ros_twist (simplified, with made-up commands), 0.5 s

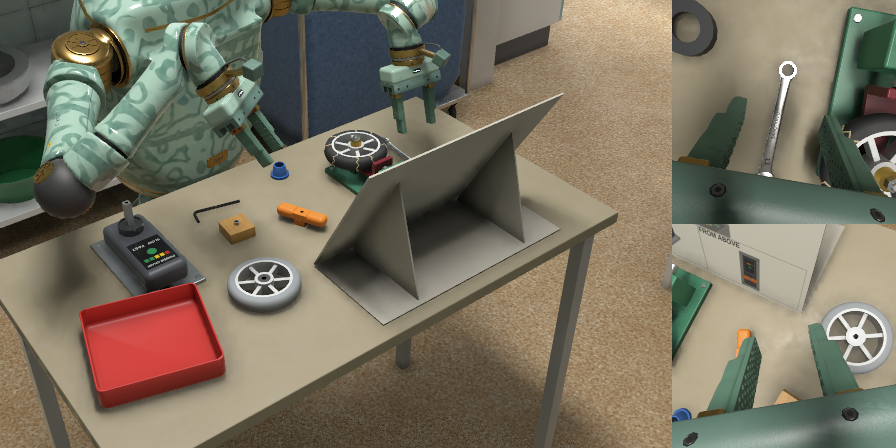R 490 -164 1034, 53 25 -81, 43 -90 0, 40. L 505 226 921, 26 -8 -96, -28 -96 0, 60. Camera 1387 -1023 1799, -53 60 -60, 76 65 -1

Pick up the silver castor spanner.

right_twist: {linear: {x: 0.000, y: 0.000, z: 0.000}, angular: {x: 0.00, y: 0.00, z: 0.00}}
right_gripper: {position: 0.040}
left_twist: {linear: {x: -0.003, y: -0.002, z: -0.064}, angular: {x: 0.00, y: 0.00, z: 0.00}}
left_gripper: {position: 0.026}
